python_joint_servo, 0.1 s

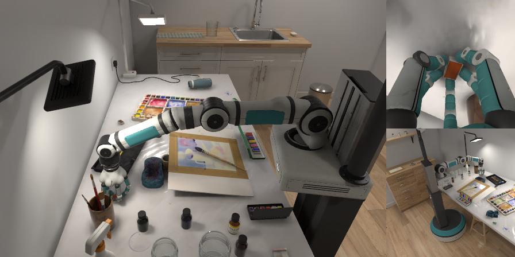R joints -11 82 32 0 65 -81, 787 139 18, 0 0 -100, -4 100 0, 30, tips 0 -21 147, 26 -9 148, 14 18 147, -16 20 148, -22 -7 147. Torso joints 691. Base. Camera 390 914 891, 9 -83 -55, -99 -13 3
arm.servo_j([-0.188, 1.438, 0.564, -0.001, 1.139, -1.420])
arm.gripper.move(0.030)
arm.move_thumb(0.000, -0.021, 0.147)
arm.move_index(0.026, -0.009, 0.148)
arm.move_middle(0.014, 0.018, 0.147)
arm.move_ring(-0.016, 0.020, 0.148)
arm.move_little(-0.022, -0.007, 0.147)
torso.move(0.691)
base.move(0.000, 0.000, 0.000)

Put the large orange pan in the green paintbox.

arm.servo_j([-0.188, 1.440, 0.563, -0.001, 1.139, -1.420])
arm.gripper.move(0.014)
arm.move_thumb(0.000, -0.016, 0.145)
arm.move_index(0.017, -0.005, 0.144)
arm.move_middle(0.010, 0.014, 0.144)
arm.move_ring(-0.009, 0.012, 0.144)
arm.move_little(-0.016, -0.005, 0.144)
